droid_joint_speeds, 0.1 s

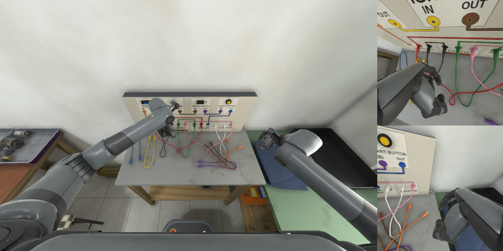R joints -19 61 -5 129 30 -61 79, 475 -351 168, 12 35 -93, 82 -56 -11, 11, tips 18 27 107, 26 65 109, 6 44 75, -13 40 67. L joints 39 36 -46 97 52 -95 99, 545 95 121, -40 -45 -80, -57 -57 60, 11, tips 17 -27 108, 26 -65 109, 6 -43 75, -13 -40 67. Torso joints 747. Base. Head 0 49. Camera 128 0 699, 66 0 -75, 0 -100 0

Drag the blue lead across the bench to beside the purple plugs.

[0.00, 0.00, 0.00, 0.00, 0.00, 0.00, 0.00, 0.89, 0.000, 0.000, 0.000, 0.000, 0.000, 0.000, 0.000, 0.000, 0.000, 0.000, 0.000, 0.000, -0.15, 0.50, -0.05, 0.16, -0.15, 0.57, -1.23, 0.89, 0.000, 0.000, 0.000, 0.000, 0.000, 0.000, 0.000, 0.000, 0.000, 0.000, 0.000, 0.000, 0.000, 0.000, 0.000, 0.00, 0.00, 0.00]
